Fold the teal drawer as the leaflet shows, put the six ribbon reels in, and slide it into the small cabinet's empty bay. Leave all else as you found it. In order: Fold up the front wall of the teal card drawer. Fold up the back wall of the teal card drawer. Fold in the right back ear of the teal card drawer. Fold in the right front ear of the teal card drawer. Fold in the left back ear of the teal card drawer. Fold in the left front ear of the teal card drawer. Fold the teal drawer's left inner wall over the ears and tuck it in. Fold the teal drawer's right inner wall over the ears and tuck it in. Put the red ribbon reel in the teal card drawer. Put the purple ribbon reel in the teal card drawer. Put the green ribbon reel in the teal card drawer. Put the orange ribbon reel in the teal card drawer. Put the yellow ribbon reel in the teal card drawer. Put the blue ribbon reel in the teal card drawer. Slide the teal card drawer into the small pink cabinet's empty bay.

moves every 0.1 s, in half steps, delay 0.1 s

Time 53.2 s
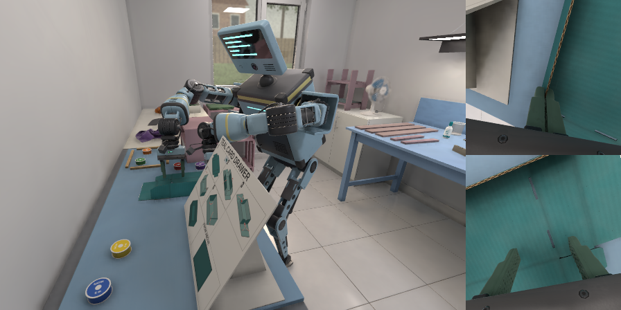C522 R434618468501599488401500488069e445538546 L480618451508594466479535592000e537546433

R549506494514494501500 L545528510516508505500
R544506495512494501500e516510477 L533528506514504505500
R534506495509496501500e513510482
R524506495507498500500e511508488
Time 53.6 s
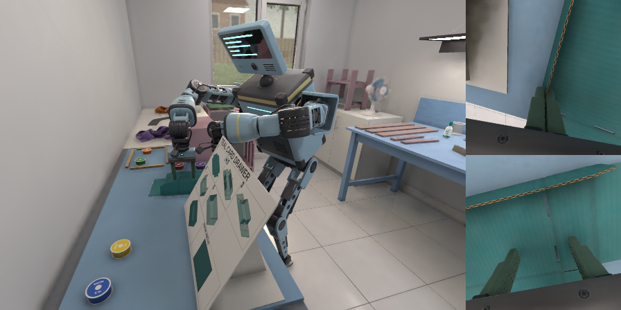C522 R445619466501600499401500484069e450538539 L487618453505597474485526595000e547547427

R512504497504498501500
hold
hold
hold
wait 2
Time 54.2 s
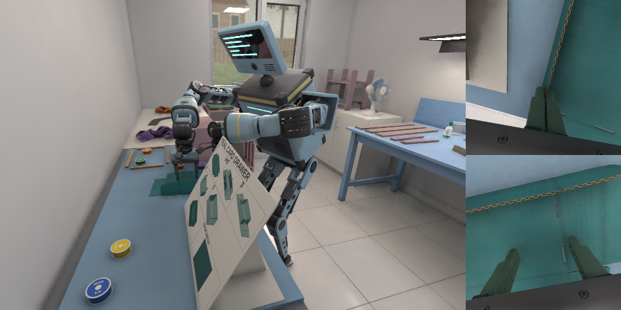C522 R447619466500600501401500483069e451539538 L487618453505597474485526595000e547547427

R498502496
hold
hold
hold
R494514491500502500508 L503518500502500501500
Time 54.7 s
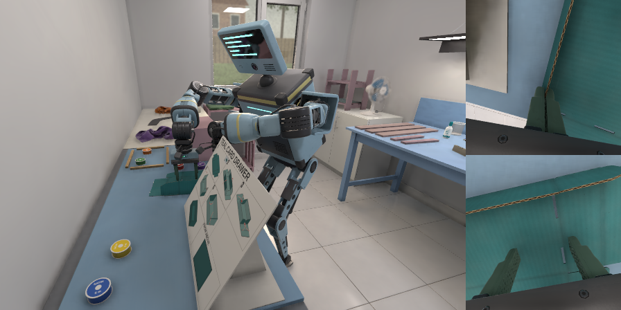C522 R447620466500600501401500483069e451539538 L487618453505597474485526595000e547547427

R491526486500504500512 L497510498
R493528490 L497508498502500501500
R498526496 L497508498502500501510
R501524498
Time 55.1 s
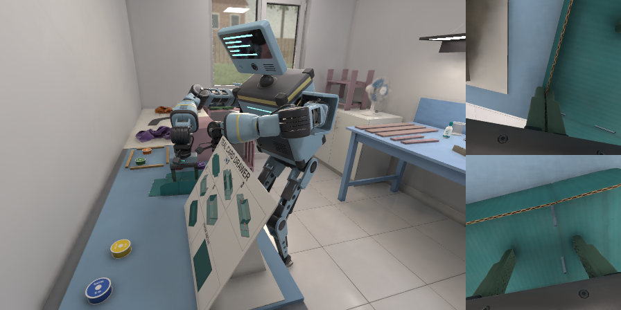C522 R446625464500600501401500485081e453544536 L486618453505596474485526595004e546547427

R500522500 L499506502502500501512
R500522500 L499494512504500501500
L496486522509502501500e503486500
L494490525513502502500e503490500
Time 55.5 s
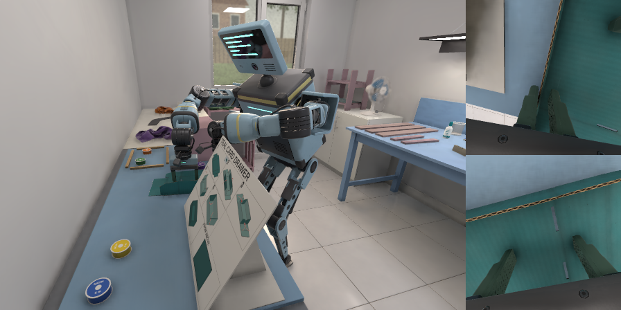C522 R446625464499600500401499485080e453544536 L486617455504597477486523596016e546546427

L492500524516500505500e505508496
L493510520516500505500
L495514516514500501500
L497512508510500500500
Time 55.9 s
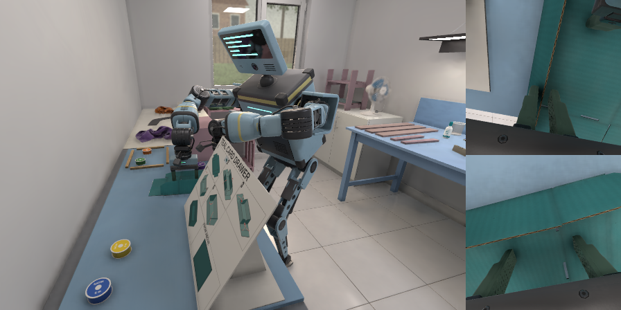C522 R446625464499600500401499485080e453544536 L485617460501599488485512598016e547548426

L498508506507500500500
L499494514510500500500
L498482530514500501496
L493482557513500502500
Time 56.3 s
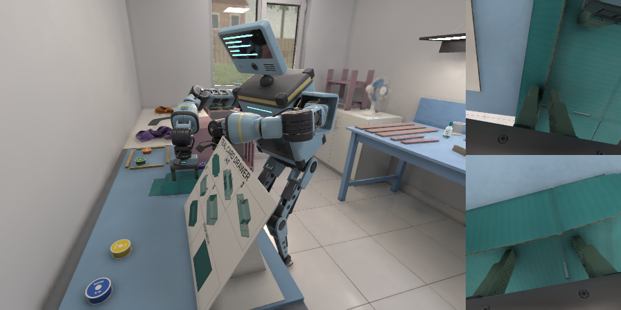C522 R446625464499600500401499485080e453544536 L485616463501600494485506599013e548549426

L488492581509500501497
L484504590e450502531
L483512591e441500541
L482516593e439504547
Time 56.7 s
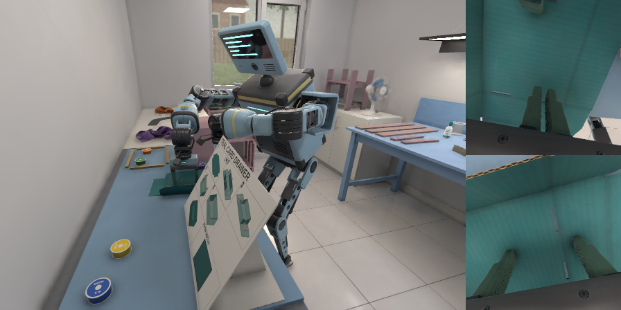C522 R446625464499600500401499485080e453544536 L483615481500600500485500599007e541549430

L481516590503500500493e443508548
L483514581
L486512571
L491508550
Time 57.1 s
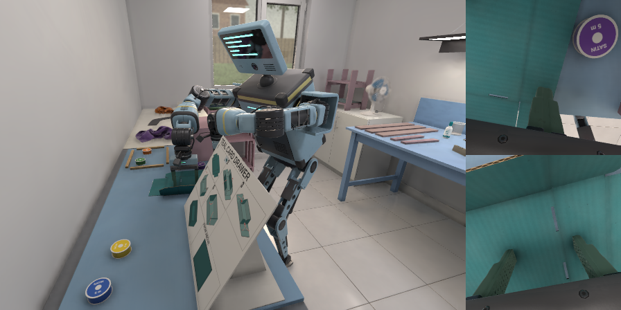C522 R446625464499600500401499485080e453544536 L479618500500600500485500599000e529551440

L494506528
L495504511500500500500
hold
hold
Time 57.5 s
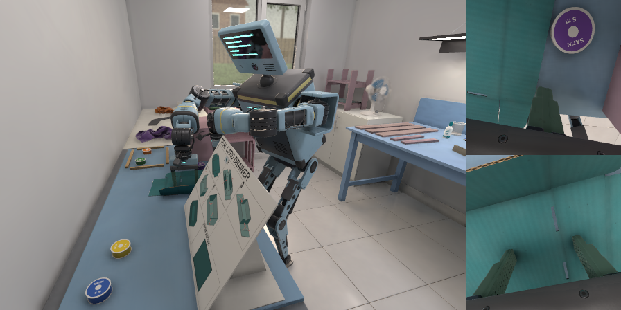C522 R446625464499600500401499485080e453544536 L478619506500600500485500599000e524552446

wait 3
L500500497
L500498497
hold
hold
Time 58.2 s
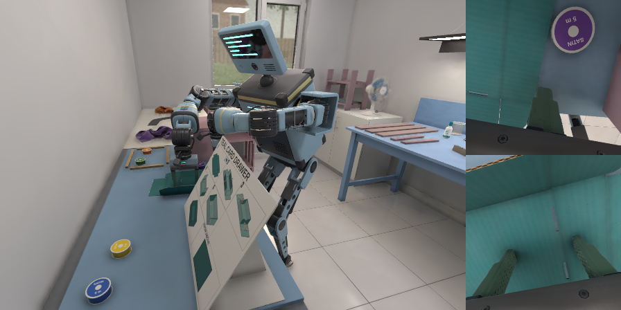C522 R446625464499600500401499485080e453544536 L479619506500600500485500599000e524552445

hold
R500526500 L494514501
R500530500 L490526503500498500500
L489530505
L490528503
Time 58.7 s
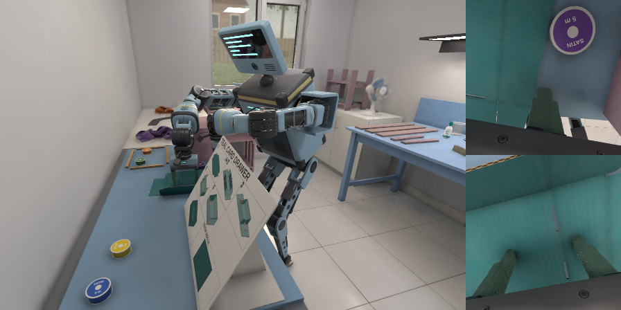C522 R446625464499600500401499485080e453544536 L478621507500600500484500599000e523553446

L493526500
L495522496
L499512487
L500504480
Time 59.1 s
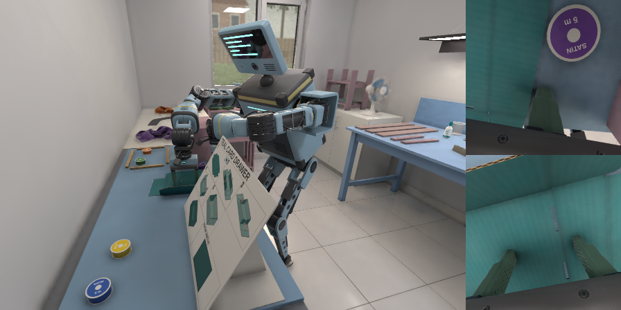C522 R446625464499600500401499485080e453544536 L477626507500600500484500599000e522556448

L500498480e507490490
L499490484
R500532503 L499480487
L498474486
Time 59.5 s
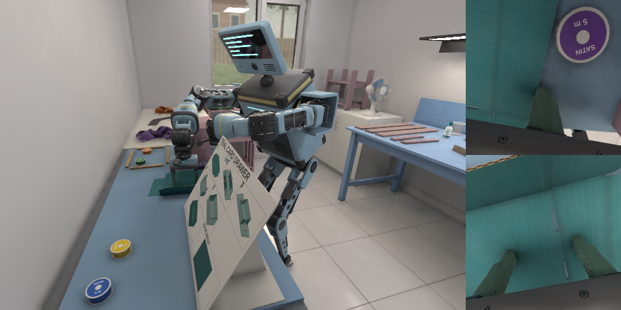C522 R446625464499600499401499486080e453544536 L478625505500600501484499599000e524554445

L500470480
L500466473
L500468466498498499500
L502472460
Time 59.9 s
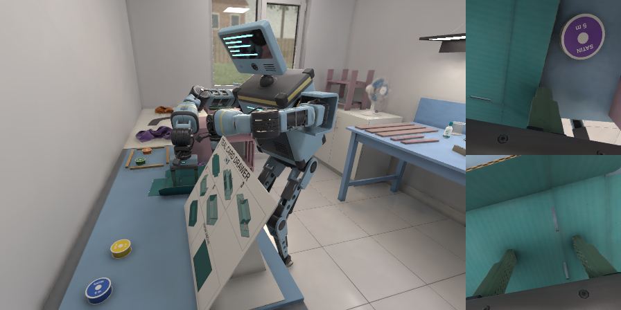C522 R446625463499600499401499486080e453544536 L478618502500600501484499599000e527551442

L502480452
L503488448
L503498445e530492472
L504508446e528494476
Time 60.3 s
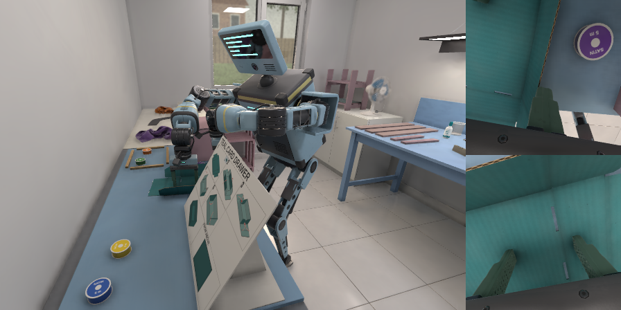C522 R446625463499600499401499486080e453545536 L479613495500600501484499599000e531549438

L503520455
L501530464
L500526473
L500522480
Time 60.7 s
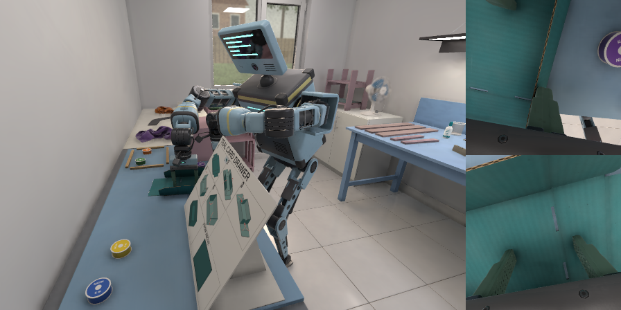C522 R446625463499600499401499486080e453544536 L481616485500600500484500599000e536550433

L499514487
L499508494
hold
hold
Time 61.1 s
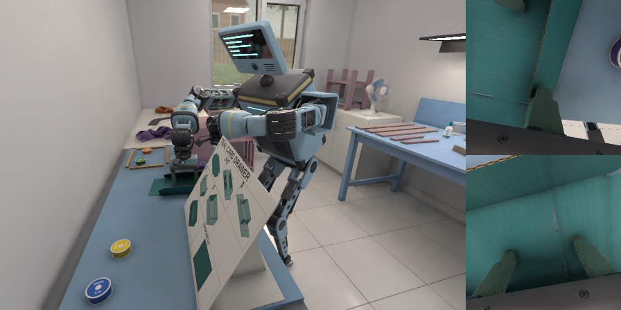C522 R446625463499600499401499486080e453544536 L481618483500600500484500599000e537551433

hold
L496504499
R499532509502498497500 L495504504 B500500502
R494532515502500497500 L493502507500502500500 B501501505
R492532521 L490502510500504500500 B501502507
R488530526504502498500 L486504512500504500500 B501502509
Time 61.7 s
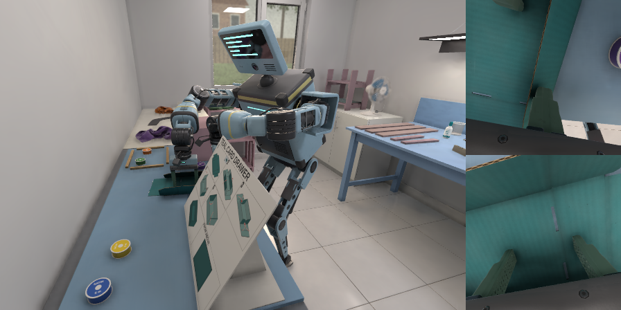C522 R446625463499600499401499486080e451543536 L481618484500600500484500599000e537551433

R484530531504502498500 L484504515500504500500 B501503511
R482530537502504497500 L482502521501506498500 B502503513
R481530541502504497500 L482502524501506498500 B502504515
R477530545504504498500 L479502527500506500500 B502504517
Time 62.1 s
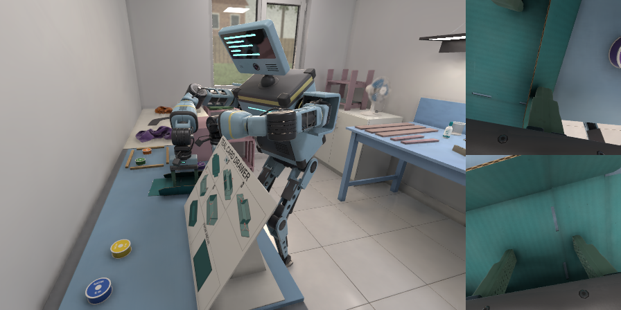C522 R446625463499600499401499486080e449542535 L481618484500600500484500599000e537551434

R477530548504506498500 L478502531500508500500 B503504518
R473530551504506498500 L476502532500508500500e474494525 B503505520
R472530555504506498500 L474502533500508500500 B503505521
R469530556503506497500 L474502536500508500500 B503505522
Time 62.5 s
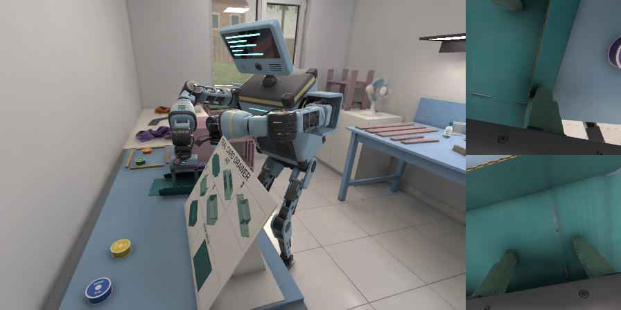C522 R446626463499600499401499486080e444537533 L481618484500600500484500599000e539551436

R470530557503506497500 L475504537500508500500 B503506522
R469530559504506498500e474496536 L473504538500510500500 B503506523
R468530558504508499500e475498534 L473502536500510500500 B503506523
R470530558503506497500e474498537 L473502538500508500500 B503505523
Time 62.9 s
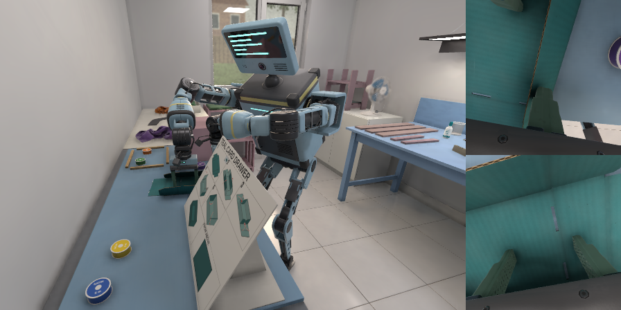C522 R446626463499600499401499486080e440533531 L481618484500600500484500599000e541552438

R469530557503506497500 L474502536501508499500 B503505523
R471530557503506497500 L473502536501510499500 B503505522
R471530555503506497500 L474502534500508500500 B503506521
R473530552503506497500 L478502532500508500500 B503505520
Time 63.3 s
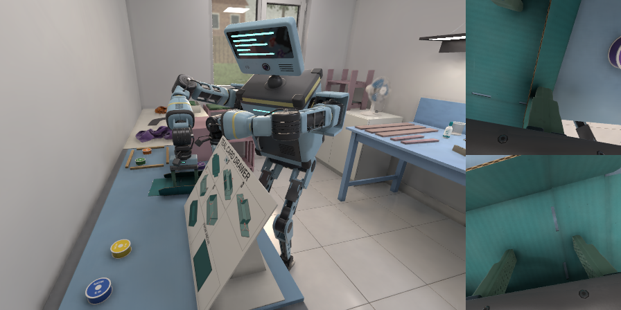C522 R446626463499600499401499486080e438531529 L481618484500600500484500599000e543553441

R475530549503506497500 L479504528500508500500 B502504519
R477530544503504498500 L480504526500506500500e479496525 B502504517
R479530542503504498500 L481502525500506500500 B502504515
R483530538503502498500 L483502520500506500500 B502504514
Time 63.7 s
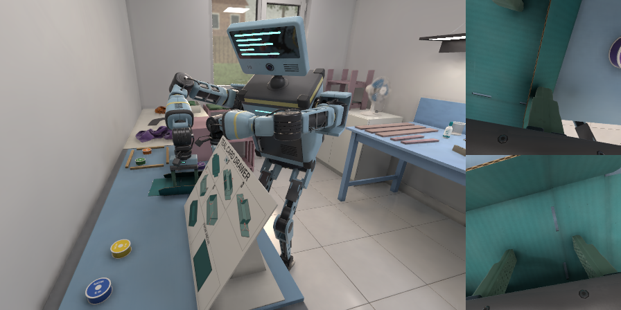C522 R446626463499600499401499486080e435529527 L481618484500600500484500599000e545553444

R485530533503502498500 L486502518500504500500 B502503512
R490530527503502498500 L489502513500502500500 B501502510
R492530520 L491502509500502500500 B501502507
R496530515 L493502505 B501501505
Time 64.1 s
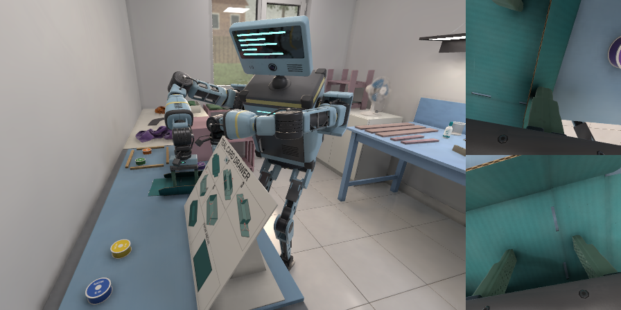C522 R446626463499600499401499486080e434528526 L481618484499600500483500599000e546553445

R500530510 L497504499501502497500
L498504497
R502530506 L498502497500500500500
hold
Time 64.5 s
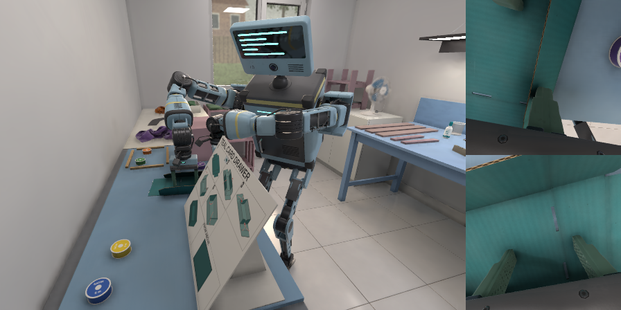C522 R446626463499600499401499486080e434528526 L481618484500600500484500599000e546553445

hold
R498502497500500500500 L499504491500502500500
L500504486
R499504498 L501488487
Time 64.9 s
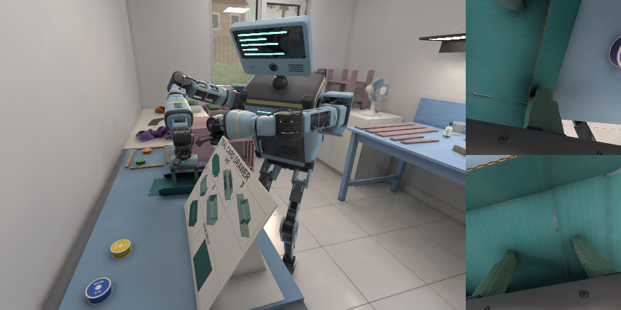C522 R445625463499600499401499487081e434528526 L481618483500600500484500599000e547554445

L505470497
L515456511
L529452528
L544470550
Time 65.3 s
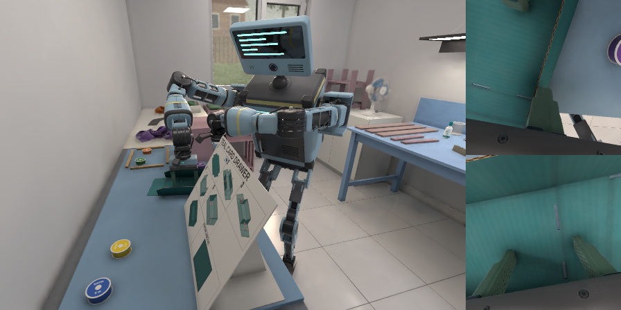C522 R445626463499600499401499486081e434528526 L482612483500600500485500599000e548551443

L552494566e499484503
L555502574
L553508570
L542536551
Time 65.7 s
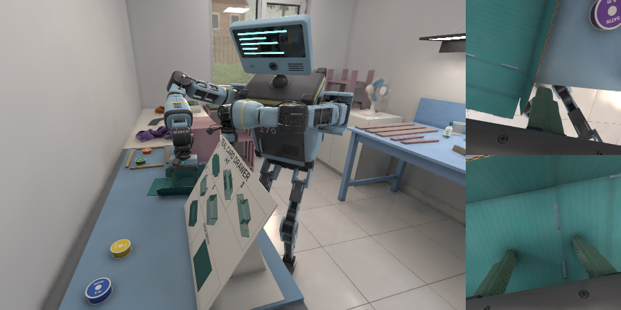C522 R445626463499600499401499486081e434527526 L493608496499600500485500599000e549547443

L528562530
L514570510
L507564493e501528497
L508538470
